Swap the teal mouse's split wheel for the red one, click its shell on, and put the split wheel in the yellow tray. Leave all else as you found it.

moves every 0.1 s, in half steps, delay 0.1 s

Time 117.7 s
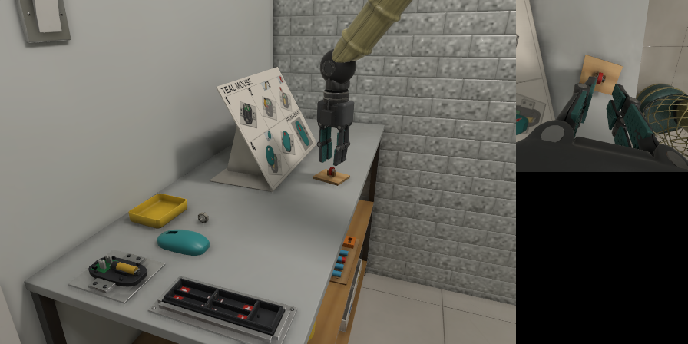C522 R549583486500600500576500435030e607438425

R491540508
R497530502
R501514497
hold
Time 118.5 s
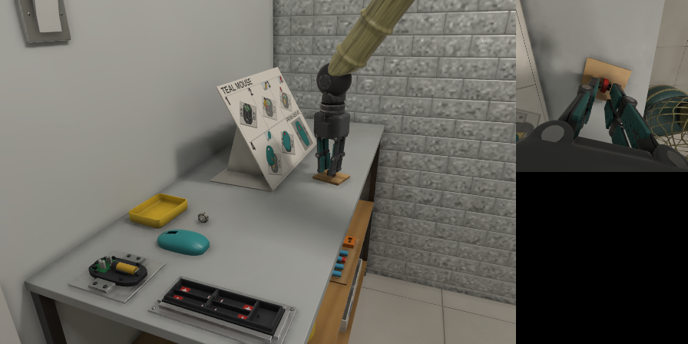C522 R548591487500600500577500436021e603443430

hold
hold
R501498497500500500497
R501498497500500500497
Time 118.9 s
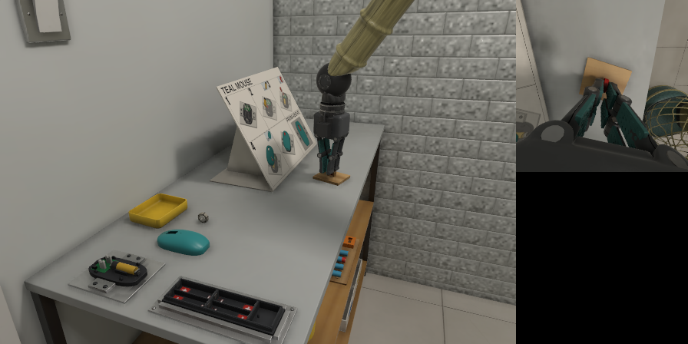C522 R548591487500600500577500436009e603443430

R500498500500500500497
R500500500500500500497
R500500500500500500497
R501498497500500500497
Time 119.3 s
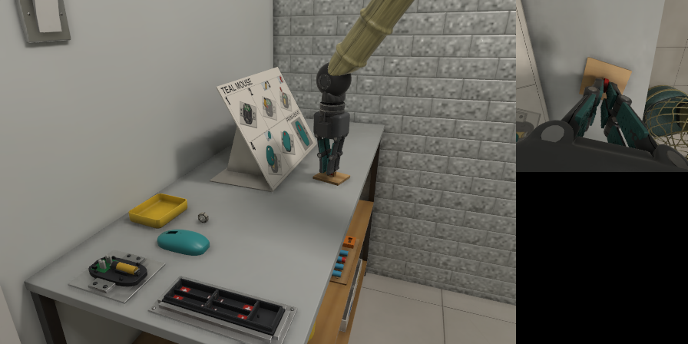C522 R548591487500600500577500436009e603443430

R501498497500500500497
hold
R500500500
R500498500
R500486500
R499474498500500500497
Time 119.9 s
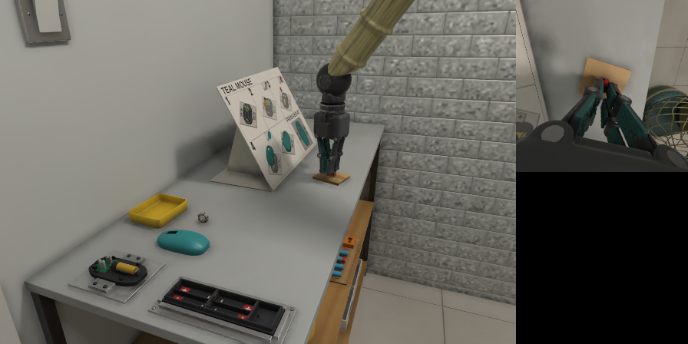C522 R548591487500600500577500436009e603443430

R493456492500504500497
R485446486500508500500
R469452474500510500497
R452466461500512500500
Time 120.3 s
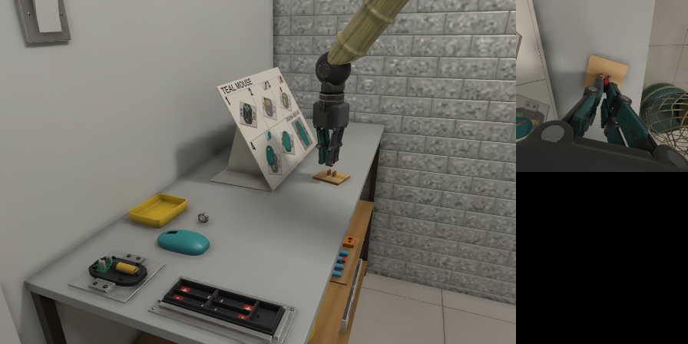C522 R546582486500600500575500434009e605439425

R433482449502514499500
R423494439500518500500
R416500431500522500500
R414502432500524500500
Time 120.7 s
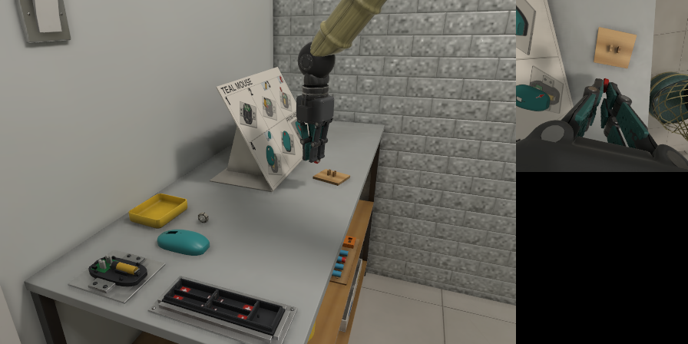C522 R533578476500600500567500426009e595437416

R413502430500524500500e427506443
R413500430498526501500e431508441
R414500432499528503500
R416500431499530503500
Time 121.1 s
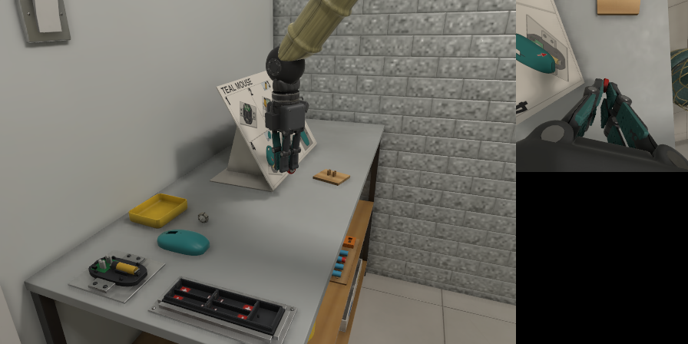C522 R514578461501600500552500414009e579438403

R413500430501530502500
R413500430500530500500
R413502430500530500500
R413502430498530501500
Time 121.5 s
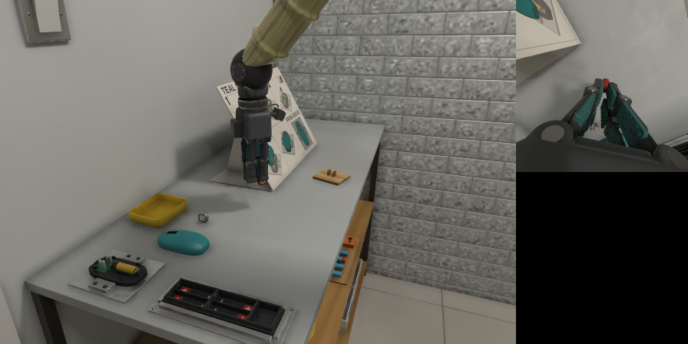C522 R495578446500600500531500405009e565442388

R414500432501530502500e445528433
R414500432501530502500e445532430
R415500429500530500500e449536432
R416502431498530501500e452538438
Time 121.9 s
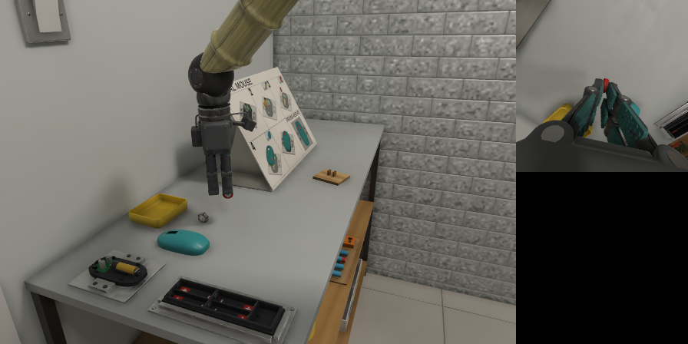C522 R476578431500600500508500400009e553448374

R415502434499528503500e454540441
R414500432501528502500e456542445
R413500430500526500500e459544450
R413502430500524500500e458548452
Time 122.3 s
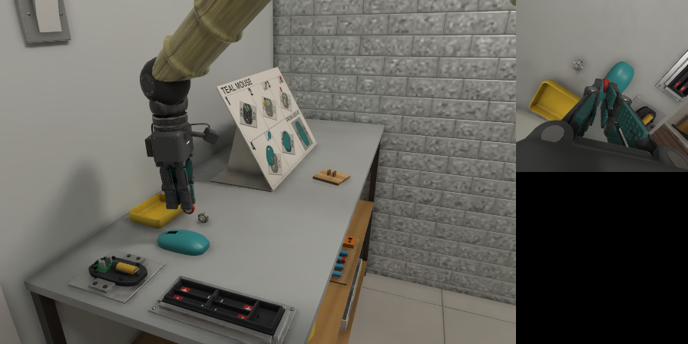C522 R458578416500600500486500401009e543457360

R414502432499522503500e461550458
R417502433499522503500
R420504433500518500500
R426510441500514500500
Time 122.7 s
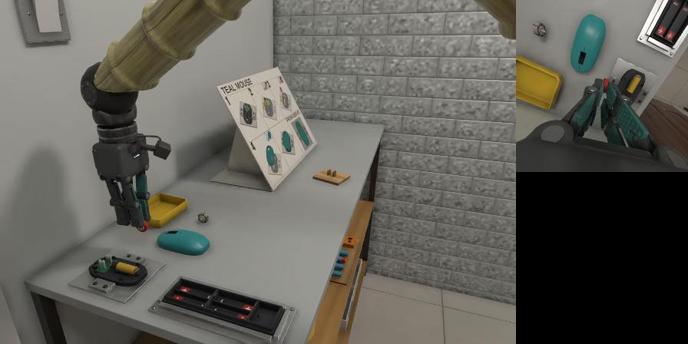C522 R439578401500600500469500405009e534468350

R446518459499510503500
R470522476499506503500
R490514490
R496504498
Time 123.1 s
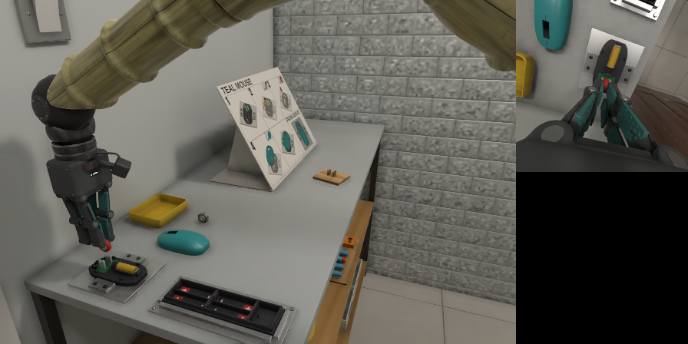C522 R427581392500600500461500408009e528478347

hold
hold
R503512501500502500500
R503522501
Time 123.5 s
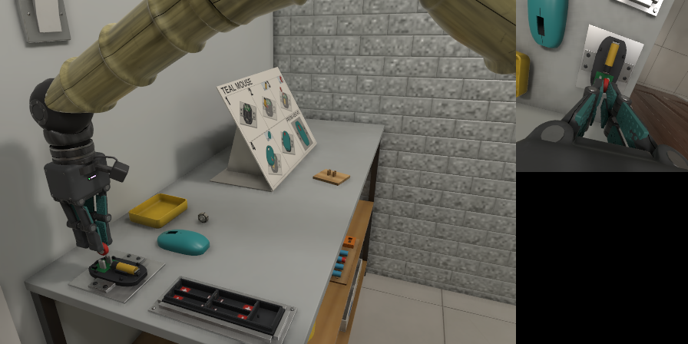C522 R426582392500600500461500408009e528478347

R500524500
R500516500
R500512500500500500497
R500508500
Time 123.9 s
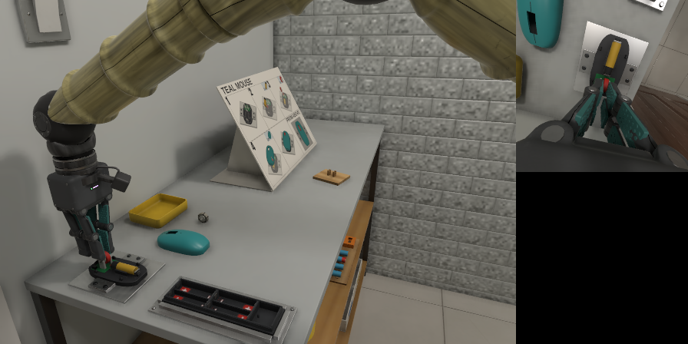C522 R427586392500600500460500408009e527480347

R500504500
hold
R500502500500500500497
R500502500500500500497
R500502500501500502497
R500502500501500502497
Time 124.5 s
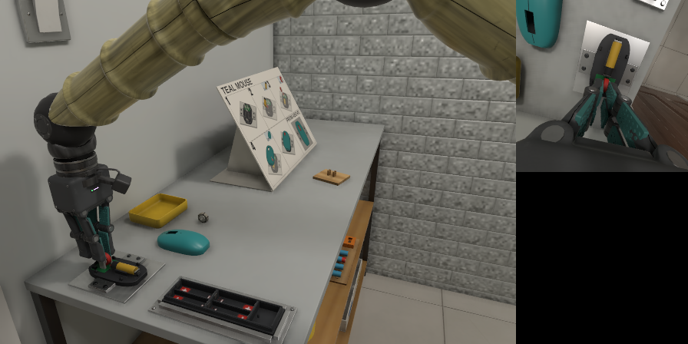C522 R427587392500600500460500408009e526481347

R500502500500500500497
R500502500500500500497
hold
R500502500500500500510
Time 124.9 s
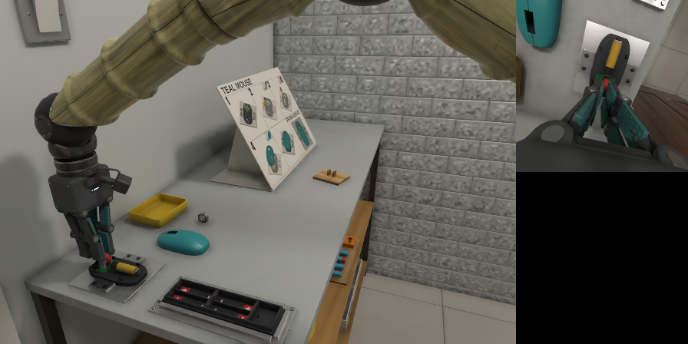C522 R427587392500600500460500408009e527481347

hold
hold
hold
R502496499
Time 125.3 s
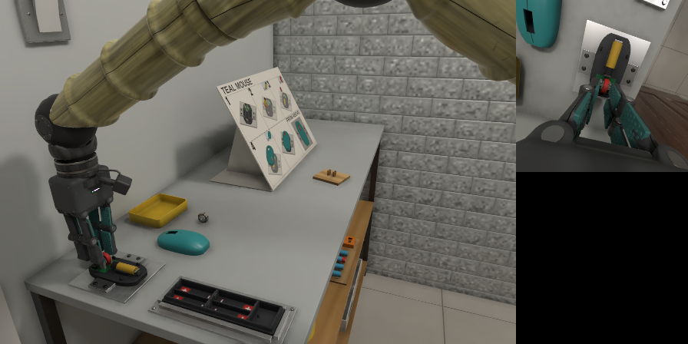C522 R427587392500600499460499408019e526481348

R500486500
R503474501500500500540
R518470508500500500540
R540474521502500499540e519464493
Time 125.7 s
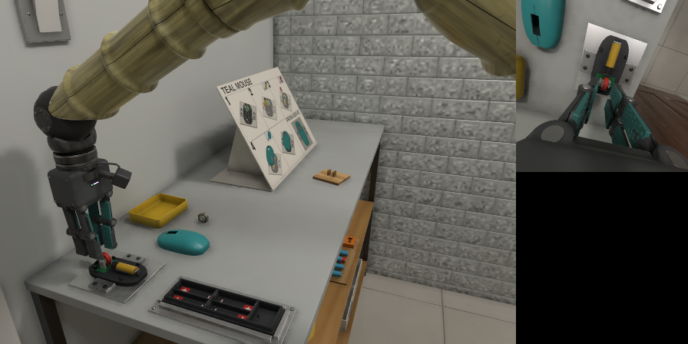C522 R427584392500600500460499408031e527479347

R562482535502500499534e528454496
R579490544500500500500e534446506
R586496549e536446514
R586498549e535450517
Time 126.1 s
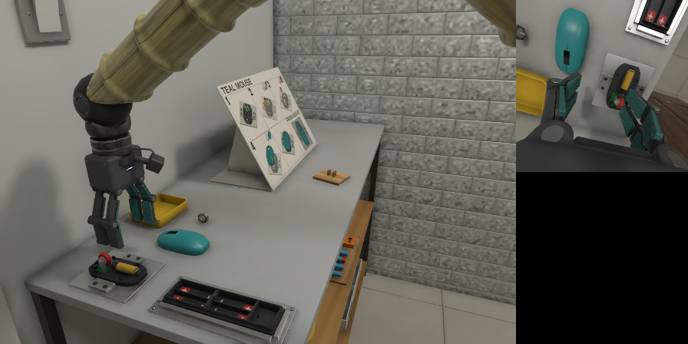C522 R442581400500600500461500408076e533469347

R582502545e531458517
R574508540
R553516527
R530522515
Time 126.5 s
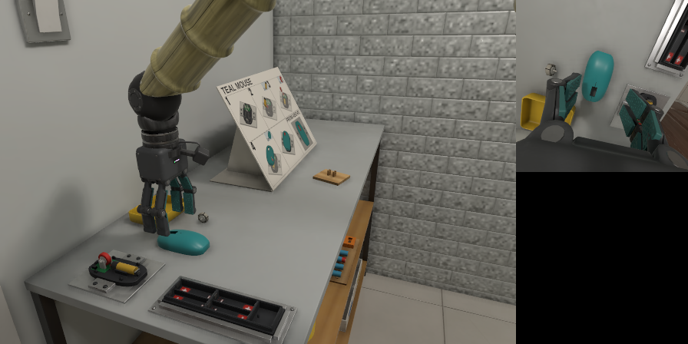C522 R458582409499600499461499408076e540460352

R511516507
hold
hold
hold
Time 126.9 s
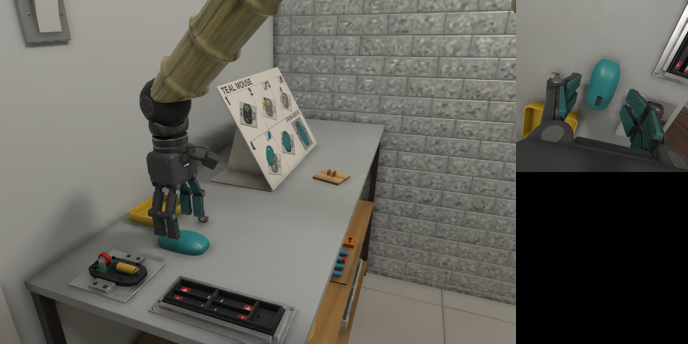C522 R461585411500600499461499408076e540459353

R501522497502500499496
R502542499
R502544499
R502530499
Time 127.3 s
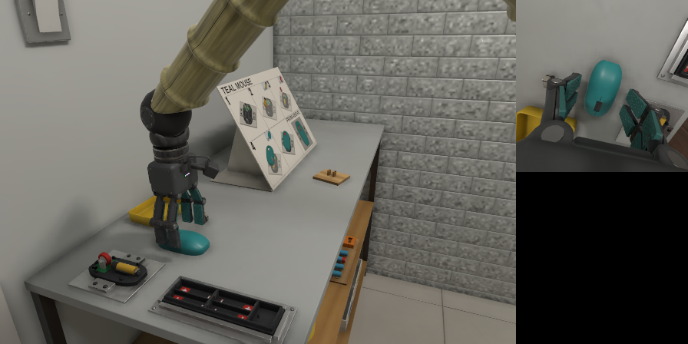C522 R461591411501600500461500408076e539461354

R502520499
R500512500
R500506500
hold
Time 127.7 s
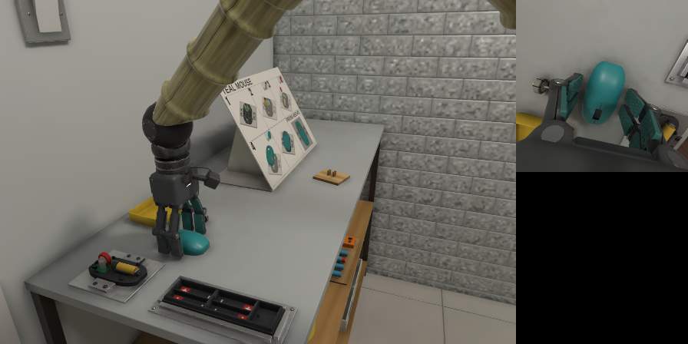C522 R461595411500600500461500408072e537464355

R501498497500500500473
hold
R500500500
hold
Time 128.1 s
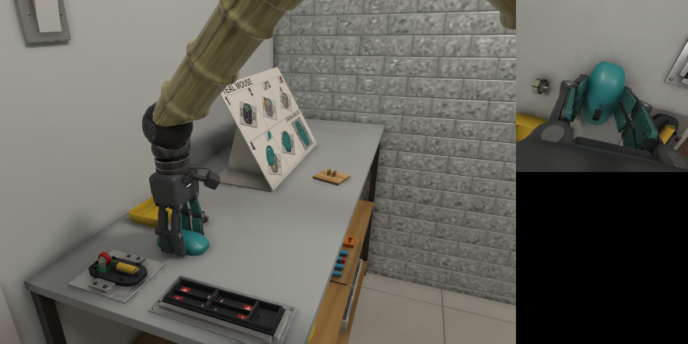C522 R461595410500600500461500408055e537464355

hold
hold
R500488500
R499474498
R494452494
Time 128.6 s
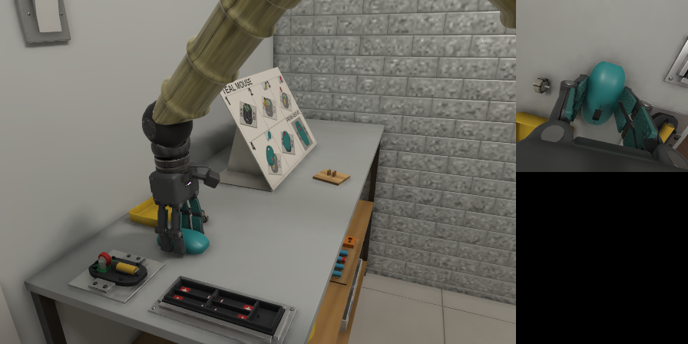C522 R461594411500600500461500408055e537463355

R486440487e515482478
R473448474e509492472
R459464461e499504470
R445482449e486518469
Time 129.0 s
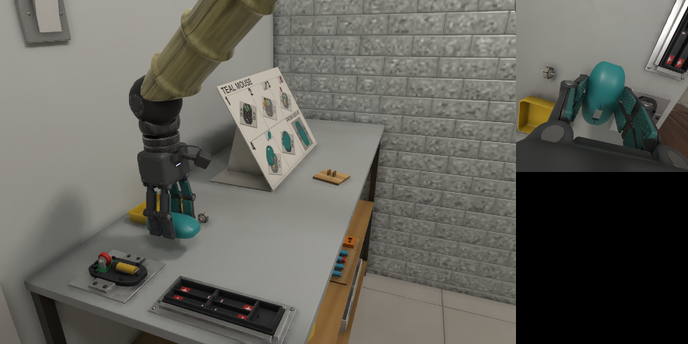C522 R457583406500600500461500408055e540460351

R433492437e479528468
R429502433e476536470
R433506437e475538473
R450508453e480532482
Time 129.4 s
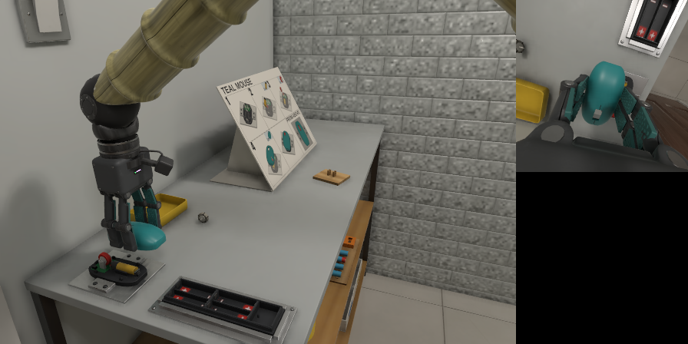C522 R442581393501600501461501408055e536466344

R467510468e488522491
R486508485e495510499
R495502496e500502500
Re500500500
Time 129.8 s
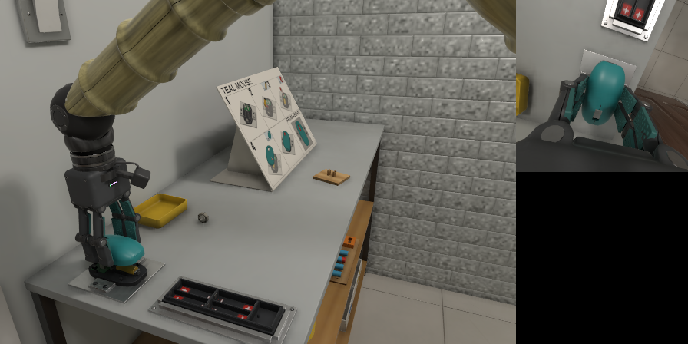C522 R436583388501600501461501408055e532471341

hold
R500502500
R500518500
R500534500
R500536500
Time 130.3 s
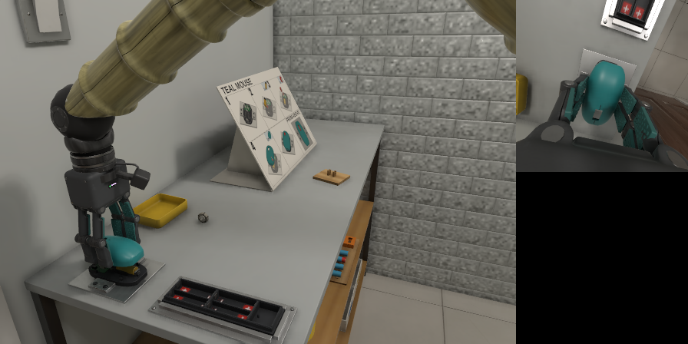C522 R436584388500600500461500408055e532472341

R500528500
R502516499
R502512499
hold
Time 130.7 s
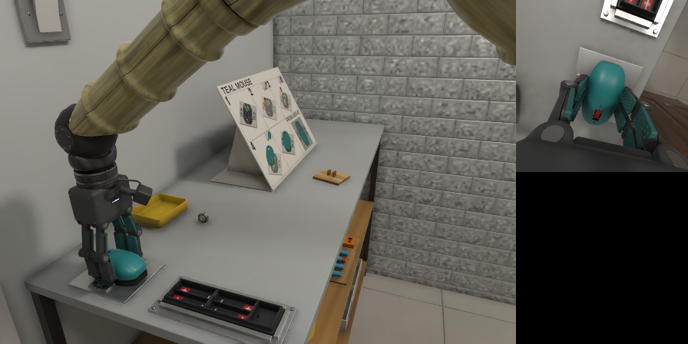C522 R436591388500600500461500408055e530475342

R500502500
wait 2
R500506500
R500510500
R500512500
R500516500
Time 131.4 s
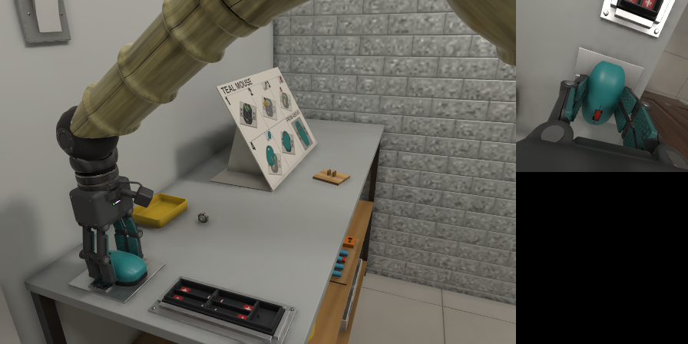C522 R436591388500600500461500408055e530475342

R500520500
R500522500500500500500
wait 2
R500514500
R500506500
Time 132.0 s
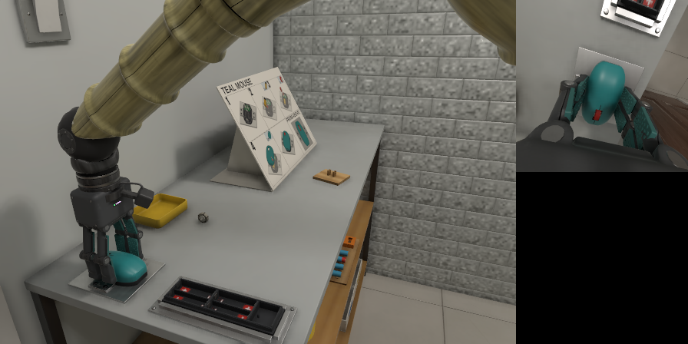C522 R436591388499600500461500408055e530475342

R500500500
R500496500
hold
hold
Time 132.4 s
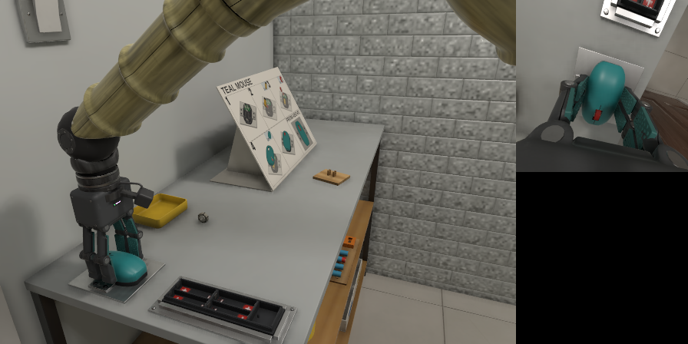C522 R436591388500600500461500408055e530475342

R500496500500500500513
hold
hold
hold
R500486500
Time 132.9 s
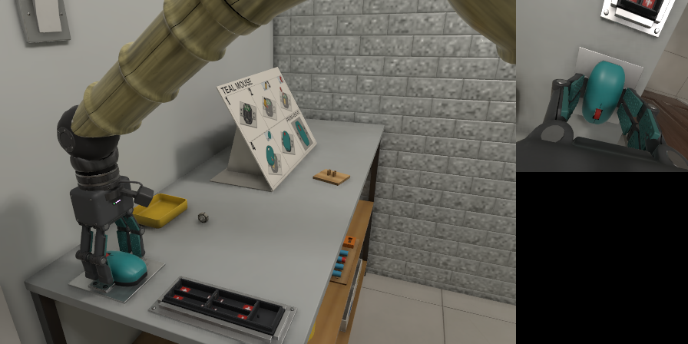C522 R436591388500600500461500408068e530475342

R500460500e509484492
R508446509e516476495
R521458527e517474509
R534478554499500498466e516474528
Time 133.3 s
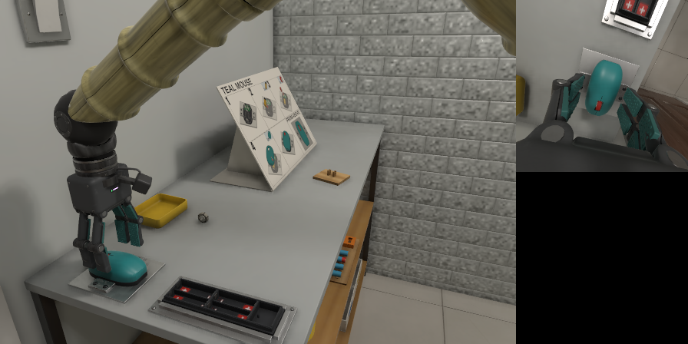C522 R437584389499600500461500408068e532471341

R545490578e515472542
R556496588500500500500e517472548
R558496591e518472550
R558498591e517476553
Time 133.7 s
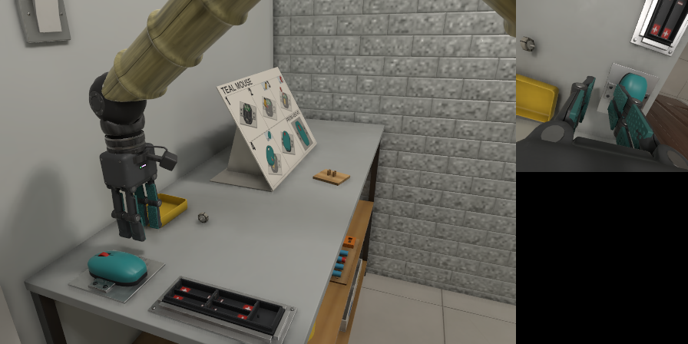C522 R446581404500600500461500408034e536465349

R558498591e518480554
R557500590e517484553
R554504584e514488552
R543512565
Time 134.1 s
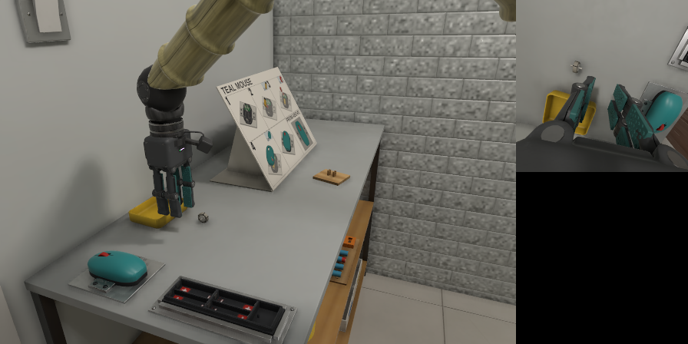C522 R459581423500600500461500408034e540461361

R527520542
R514518520
R506508506
hold
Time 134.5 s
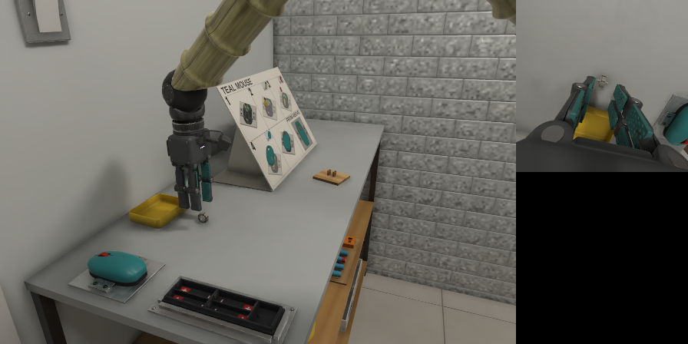C522 R465585434500600500461500408034e541460369

hold
hold
R498514501500500500490
R497528502
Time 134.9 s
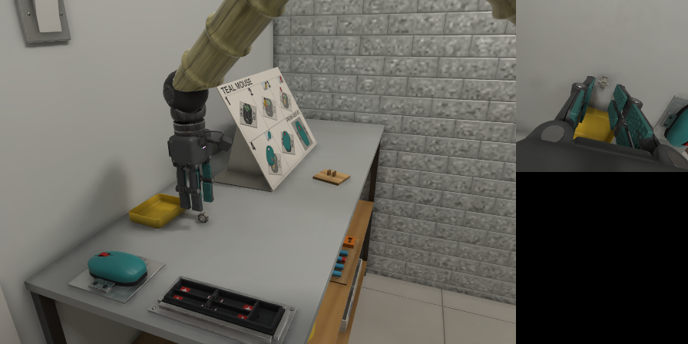C522 R465585434500600500461500408034e541460369

R497532502
R500526500
R501514497
hold
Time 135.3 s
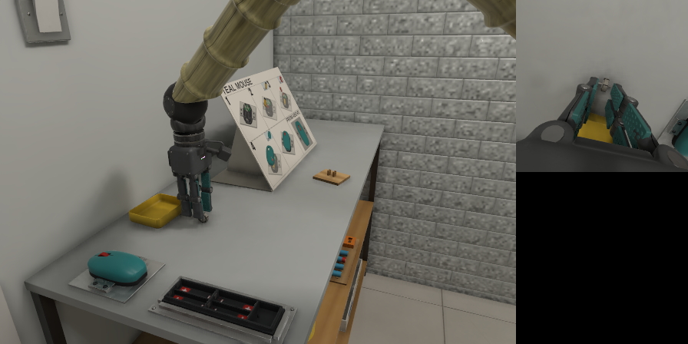C522 R465591434500600500461500408024e538464371

hold
R500498500500500500482
hold
hold
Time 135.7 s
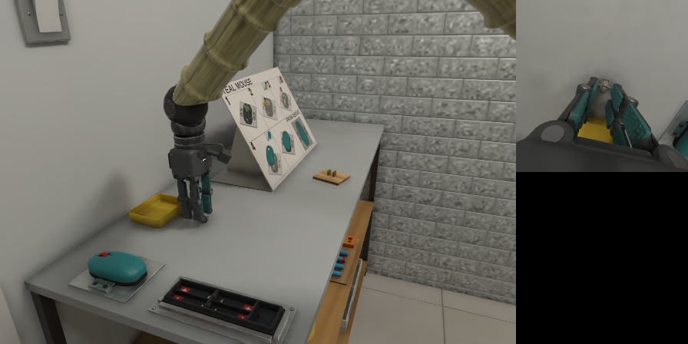C522 R465592434500600500461500408024e538464371

hold
hold
R502500499500500500497
R502500499500500500497
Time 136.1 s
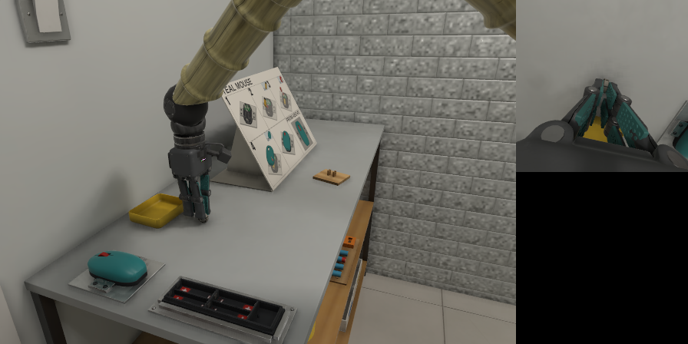C522 R465592434500600500461500408008e538464371

R500500500500500500497
hold
R500498500
R500492500
R500480500
R492458502
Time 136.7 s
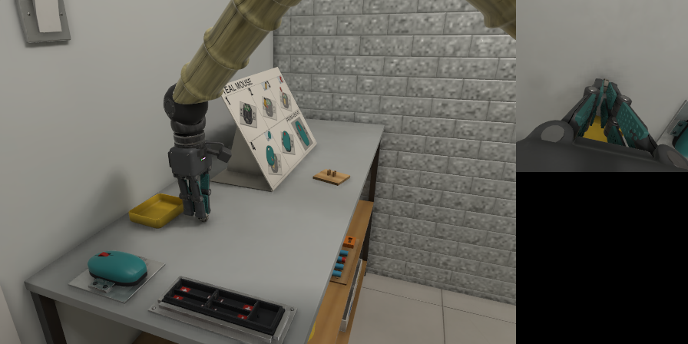C522 R465591434500600500461500408008e538464371

R481442504e506488487
R462446510
R440464516
R423486526
